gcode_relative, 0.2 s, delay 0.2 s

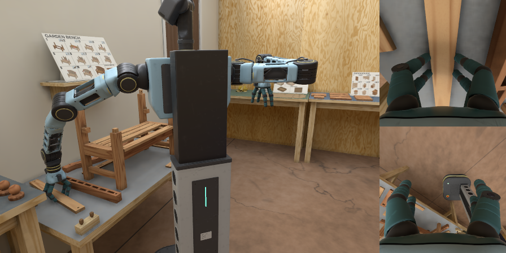R 218 -468 411, 0 0 -100, -100 0 0, 112, tips 19 -66 131, 19 66 131, -19 66 131, -19 -66 131. L 272 606 20, 0 0 -100, 61 -79 0, 40, tips 18 27 131, 19 -29 131, -19 -28 131, -19 28 131. Base. Camera -915 273 648, 92 -27 -27, -28 -96 -3

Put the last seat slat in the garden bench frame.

T2 G91 G1 X0.4 Y0.4 Z10.9 A0.0 B0.0 C0.0 S23.7
